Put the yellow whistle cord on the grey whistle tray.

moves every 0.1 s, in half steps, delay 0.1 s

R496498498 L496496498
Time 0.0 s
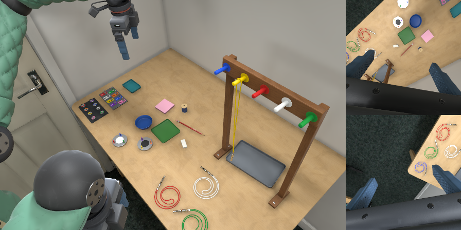C548 R458630290500600500517500599110e402595178 L452625440500600500517500599110e338597492

L502498492502498496500
L513502483502494489500
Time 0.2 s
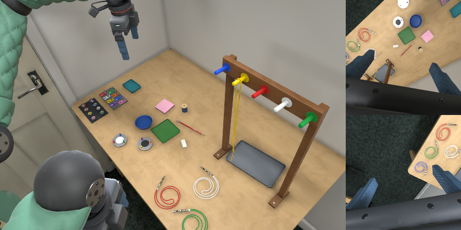C548 R458630290500600500517500599110e402595178 L452625440500600500516500599110e338597492

L524508471505492482500
L535512461507490477500
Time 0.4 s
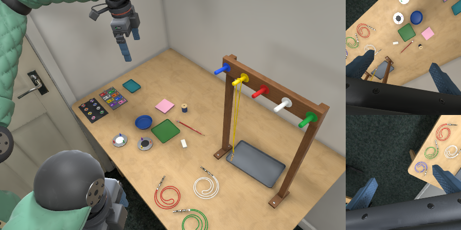C548 R458630290500600500517500599110e402595178 L454626438505600502514498599110e339596491

L542512454506486472500
L549516447507484470495
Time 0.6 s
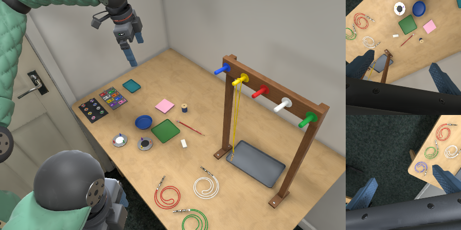C548 R458630290500600500517500599110e402595178 L459628434514599505509494599110e340594490

L556516443509484466500
L560520438509486466490
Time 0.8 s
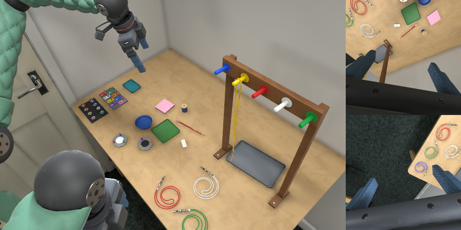C548 R458631290500600500517500599110e402595178 L465630428525596509502490599105e342591488

L567522431509486466500
L572522431507484467490
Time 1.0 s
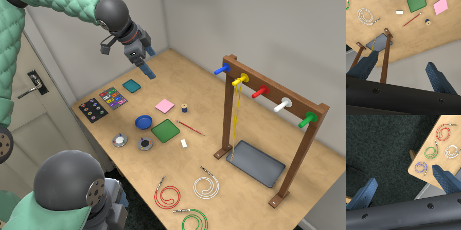C548 R458630290500600500517500599110e402595178 L472633421536592515495486599095e345586484

L575522428508484464500
L575524431508484464489
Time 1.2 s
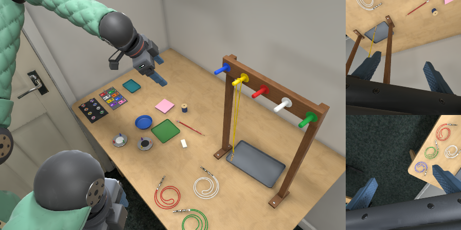C548 R458630290500600500517500599110e402595178 L481636413546586520486484598085e351579478

L576524433507484467500
L579522433509486466490
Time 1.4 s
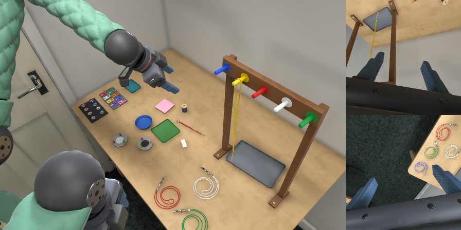C548 R458631290500600500517500599110e402595178 L489639406555579526478483596074e358571470

L577522439509486466500e609478426
L576522444507486467500e618504439
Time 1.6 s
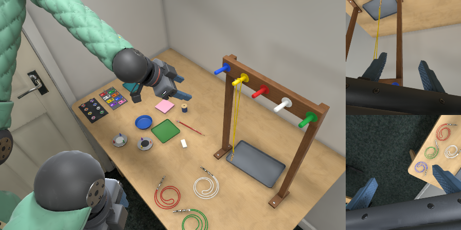C548 R458631290500600500517500599110e402595178 L496641401561573531472483595064e367564461

L574520456507486467490e615522450
L571518459507486467500e621548466
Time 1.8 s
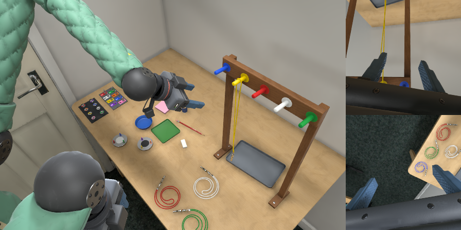C548 R458631290500600500517500599110e402595179 L507645393569562538463484592055e379564455

L567518467508486469500e619570479
L568516476508486469500e615576479
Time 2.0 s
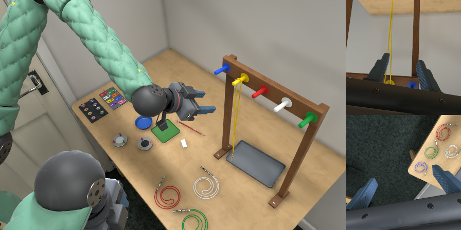C548 R458631290500600500517500599110e402595179 L513646390572555542458486590054e390568451

L564512485508486469500e601576481
L560508497507486467500e590580485
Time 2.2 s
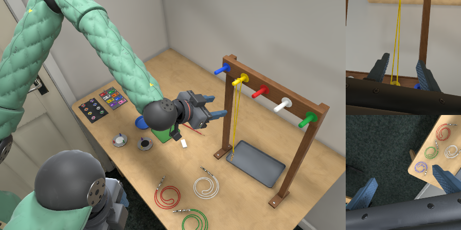C548 R458631290500600500517500599110e402595179 L521649387575545548452488587054e401576450

L551506513508486469500e574568486
L543504527510486470500e559546477
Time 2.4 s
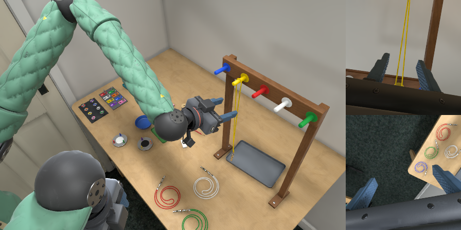C548 R458631290500600500517500599110e402595179 L528650387577535553446492584054e410584449

L537500531508488471500
L529498527507490477500
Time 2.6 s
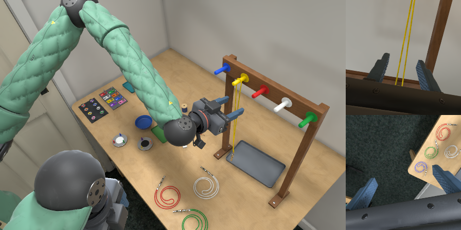C548 R458631290500600500517500599110e402595178 L534652391577522560439496580054e415589448

L517496515505494485500
L507496507
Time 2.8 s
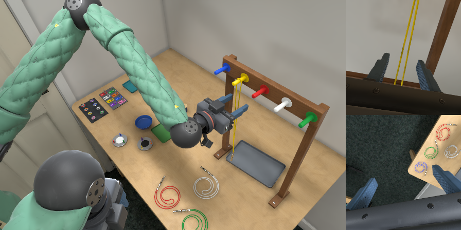C548 R458630290500600500517500599110e402595178 L537652393577517562437499578054e417590446

hold
hold
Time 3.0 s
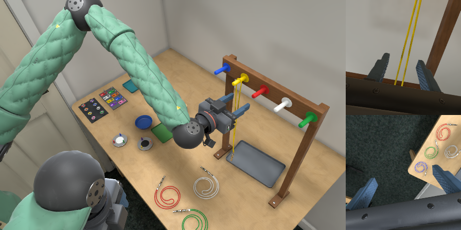C548 R458631290500600500517500599110e402595178 L538652394576514563436500577054e418591446

hold
L496498498
hold
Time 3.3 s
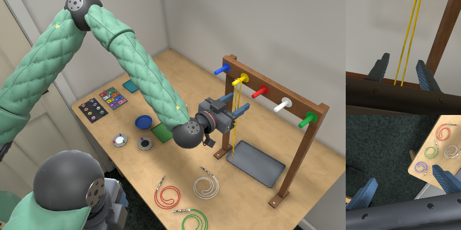C548 R458630290500600500517500599110e402595178 L538652394577514563437500577054e418591446

L495494496
L495494496500498500500
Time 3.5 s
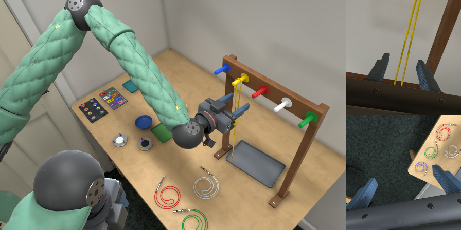C548 R458631290500600500517500599110e402595178 L538652394576514563437500577054e418591446

hold
L496496498
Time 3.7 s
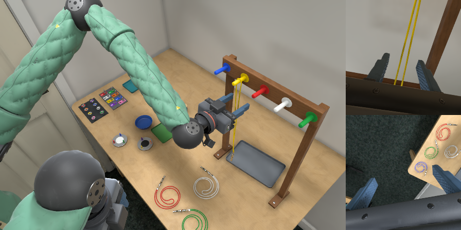C548 R458631290500600500517500599110e402595178 L538652394576514563436500577054e418591446

hold
L496496498500500500460
L496496498500500500460
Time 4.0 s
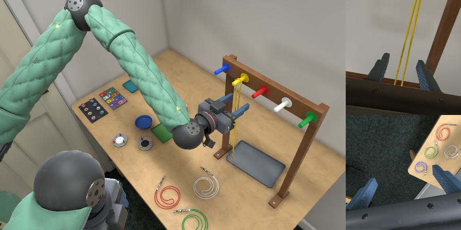C548 R458631290500600500517500599110e402595179 L538652394576514564436500577054e418591445

L497496499500500500460
L497496499502500499460
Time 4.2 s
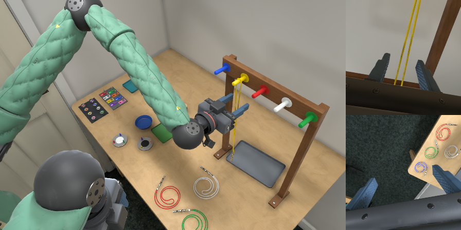C548 R458631290500600500517500599110e402595179 L538652394576514564436500577041e418591445

L496496498502500499480
hold
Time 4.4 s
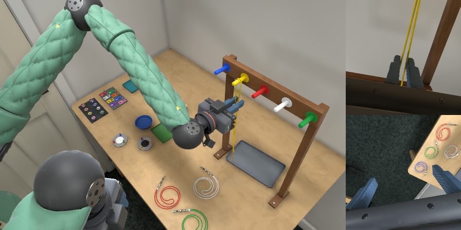C548 R458630290500600500517500599110e402595178 L538652394576514564436500577014e418591445

hold
hold
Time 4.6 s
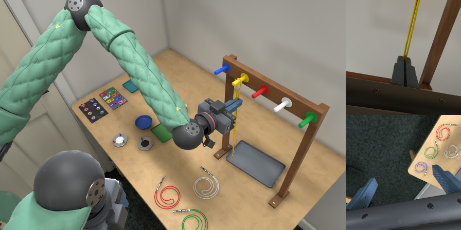C548 R458631290500600500517500599110e402595178 L538652394576514564436500577002e418591445

L497494499
L496488498
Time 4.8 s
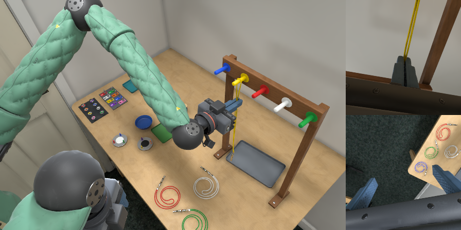C548 R458631290500600500517500599110e402595178 L538652394576514564436500577002e418591445

L493480497
L486478490
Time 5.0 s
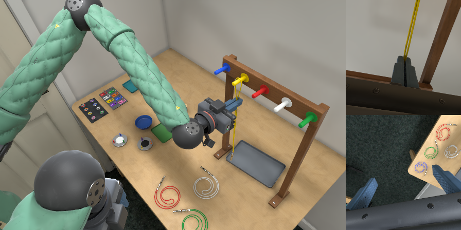C548 R458631290500600500517500599110e402595178 L537651394576514564436500577002e418590445

L478480483
L471482476
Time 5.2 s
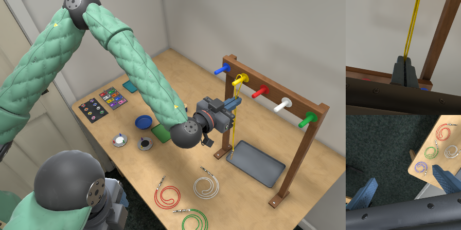C548 R458631290500600500517500599110e402595178 L536649393576514563436500577002e417589446

L466486472
L469492474
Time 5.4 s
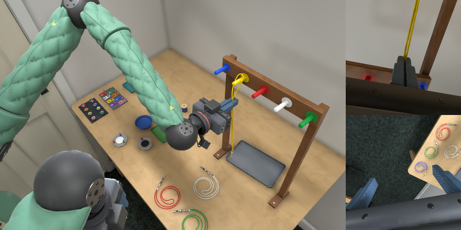C548 R458630290500600500517500599110e402595178 L533647390576514563436500577002e417588445

L475496480
L484498486
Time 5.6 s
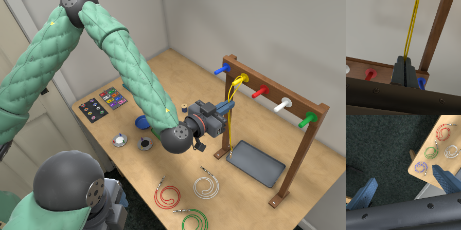C548 R458630290500600500517500599110e402595178 L530647388576514563436500577002e416587445

hold
L496496498
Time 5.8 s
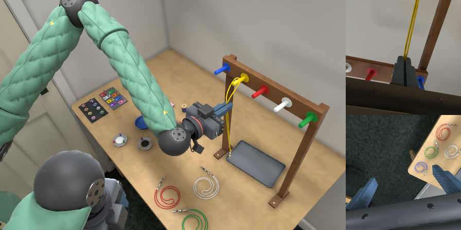C548 R458631290500600500517500599110e402595179 L529647387576514564436500577002e416587444

hold
hold
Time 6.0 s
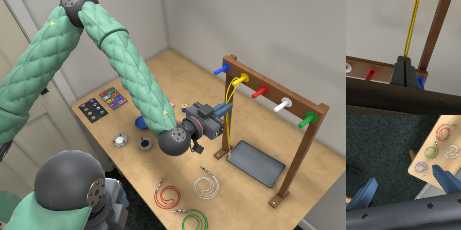C548 R458631290500600500517500599110e402595179 L529647387576514564436500577002e416587444

hold
hold
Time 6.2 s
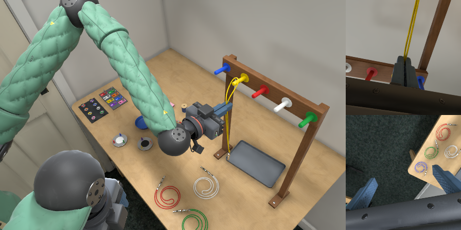C548 R458630290500600500517500599110e402595179 L529647387576514564436500577002e416587444

L499494498
hold
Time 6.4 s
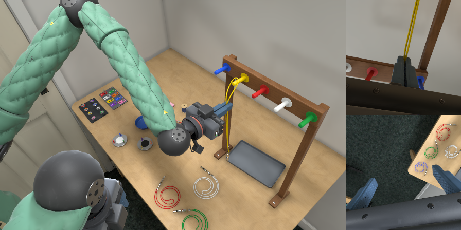C548 R458630290500600500517500599110e402595179 L529647387576514564436500577002e416587444

L496494498
hold
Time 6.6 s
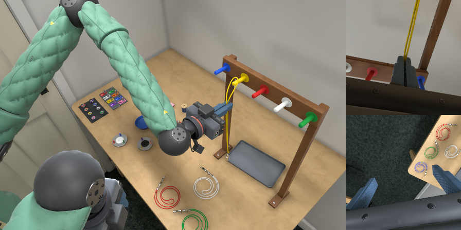C548 R458630290500600500517500599110e402595179 L529647387576514564436500577002e416587444

hold
hold
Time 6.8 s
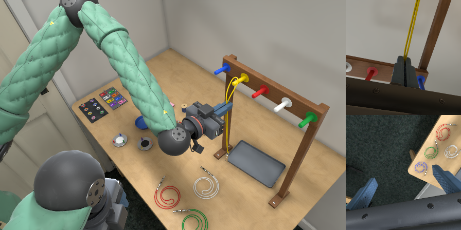C548 R458631290500600500517500599110e402595179 L529647386576514564436500577002e416587444

hold
hold
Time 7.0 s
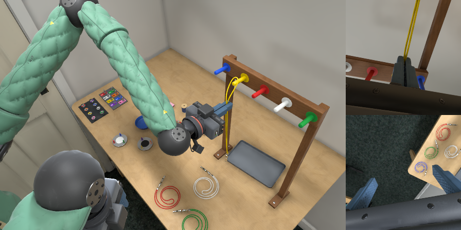C548 R458630290500600500517500599110e402595179 L529647386576514564436500577002e416587444

hold
hold
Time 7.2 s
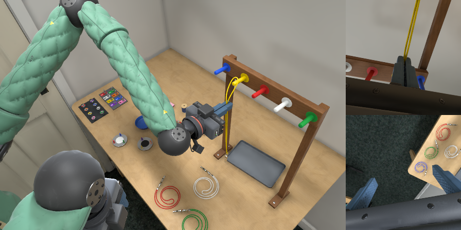C548 R458631290500600500517500599110e402595179 L529647386576514564436500577002e416587444

hold
hold
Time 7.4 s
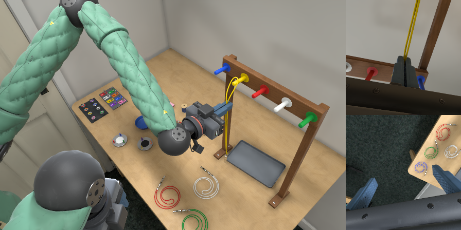C548 R458631290500600500517500599110e402595179 L529647387576514564436500577002e416587444

hold
hold
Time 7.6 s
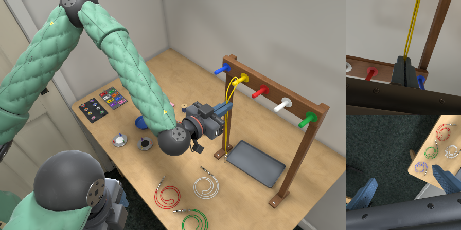C548 R458631290500600500517500599110e402595179 L529647386576514564436500577002e416587444

hold
hold
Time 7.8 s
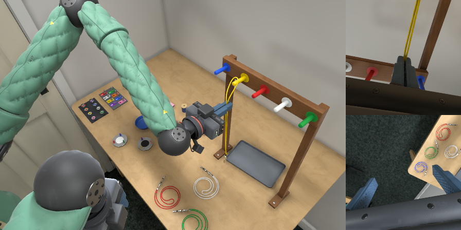C548 R458631290500600500517500599110e402595179 L529647386576514564436500577002e416587444

hold
hold
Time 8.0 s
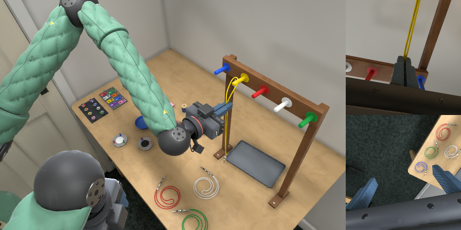C548 R458631290500600500517500599110e402595179 L529647386576514564436500577002e416587444

hold
hold
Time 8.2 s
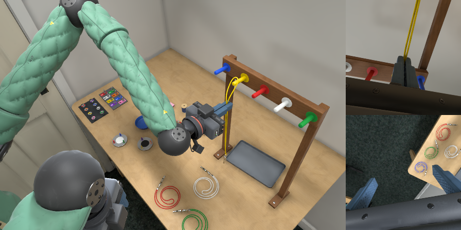C548 R458631290500600500517500599110e402595179 L529647386576514564436500577002e416587444

hold
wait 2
L495496496
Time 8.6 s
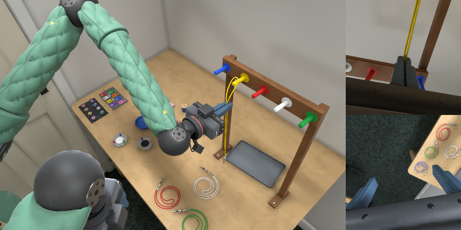C548 R458631290500600500517500599110e402595179 L529647386576514564436500577002e416587444

L483492487
L472490478
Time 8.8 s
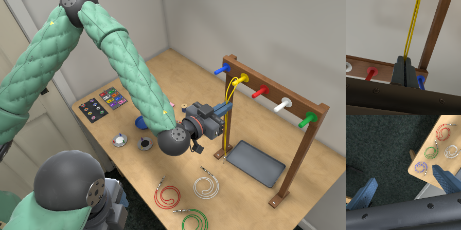C548 R458631290500600500517500599110e402595179 L528647386576514564436500577002e416587444

L466490472
L465492470
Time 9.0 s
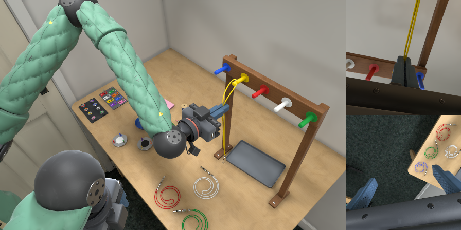C548 R458631290500600500517500599110e402595179 L525646383576514563436500577002e416586444

L477494482
hold
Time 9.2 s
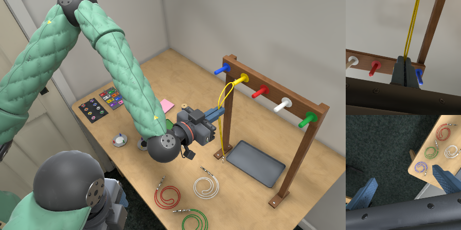C548 R458630290500600500517500599110e402595178 L521646380576514563436500577002e416585442

hold
hold
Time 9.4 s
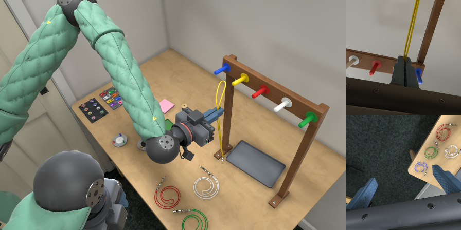C548 R458630290500600500517500599110e402595179 L521646380576514564436500577002e416584442

hold
hold
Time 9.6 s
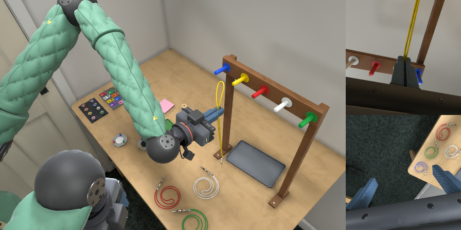C548 R458631290500600500517500599110e402595179 L521646381576514564436500577002e416585442

hold
hold
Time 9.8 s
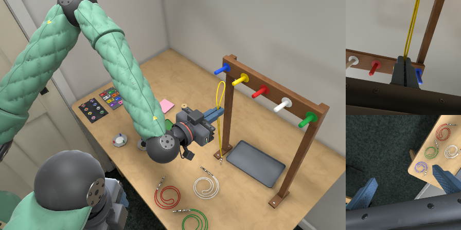C548 R458631290500600500517500599110e402595179 L521646381576514564436500577002e416584442

hold
hold
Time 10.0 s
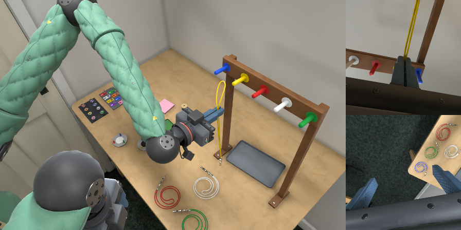C548 R458630290500600500517500599110e402595179 L521646380576514564436500577002e416584442

hold
hold
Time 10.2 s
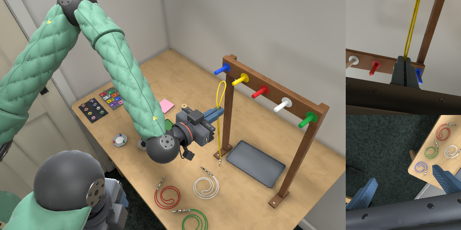C548 R458630290500600500517500599110e402595179 L521646381576514564436500577002e416584442

hold
hold
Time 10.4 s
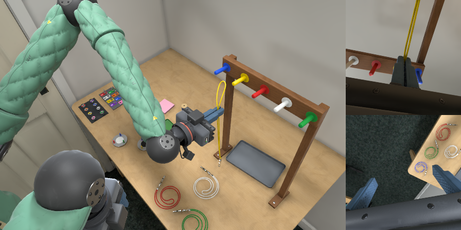C548 R458631290500600500517500599110e402595179 L521646381576514564436500577002e416584442

hold
hold
